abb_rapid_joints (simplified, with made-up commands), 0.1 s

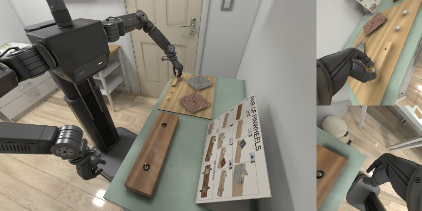R joints 104 67 -127 112 -94 66 -47, 435 -294 905, -1 60 -80, 1 -80 -60, 8, tips 12 25 105, 13 54 105, 5 37 62, -8 34 56, -18 33 50. L joints 83 100 -130 87 155 -21 -85, 317 558 810, 0 0 -100, -96 29 0, 22, tips 13 -22 104, 20 -57 105, 6 -56 105, -8 -34 56, -18 -33 50. Torso joints 751. Base. Camera 782 -376 1438, -43 60 -67, 84 54 -6
T_ROB_R: MoveAbsJ [103.5,67.3,-126.7,111.6,-94.0,65.6,-47.3], v10, fine, tool0;
T_ROB_R: g_MoveTo 7.9;
T_ROB_R: Set_thumb [12.4,24.8,104.6];
T_ROB_R: Set_index [13.0,53.6,105.4];
T_ROB_R: Set_middle [5.2,37.0,62.3];
T_ROB_R: Set_ring [-8.0,34.1,55.8];
T_ROB_R: Set_little [-17.9,32.7,49.8];
T_ROB_L: MoveAbsJ [83.4,99.7,-129.8,87.0,154.7,-21.4,-84.6], v10, fine, tool0;
T_ROB_L: g_MoveTo 21.8;
T_ROB_L: Set_thumb [12.8,-22.1,104.2];
T_ROB_L: Set_index [19.5,-56.9,105.3];
T_ROB_L: Set_middle [5.8,-56.2,105.4];
T_ROB_L: Set_ring [-8.0,-34.0,55.6];
T_ROB_L: Set_little [-17.6,-32.9,50.4];
Set_torso [751.4];
Set_base [0.0,0.0,0.0];

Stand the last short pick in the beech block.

T_ROB_R: Set_thumb [12.4,24.6,104.9];
T_ROB_R: Set_index [12.4,53.4,105.8];
T_ROB_R: Set_middle [5.2,36.9,62.1];
T_ROB_R: Set_ring [-8.0,34.1,55.9];
T_ROB_R: Set_little [-17.8,32.7,49.6];
T_ROB_L: MoveAbsJ [83.3,99.8,-129.8,87.0,154.7,-21.5,-84.5], v10, fine, tool0;
T_ROB_L: g_MoveTo 14.2;
T_ROB_L: Set_thumb [12.8,-26.1,104.2];
T_ROB_L: Set_index [19.5,-51.9,105.3];
T_ROB_L: Set_middle [5.8,-51.2,105.4];
T_ROB_L: Set_ring [-8.1,-34.0,55.0];
T_ROB_L: Set_little [-17.4,-32.9,50.5];
Set_base [0.0,0.2,0.0];
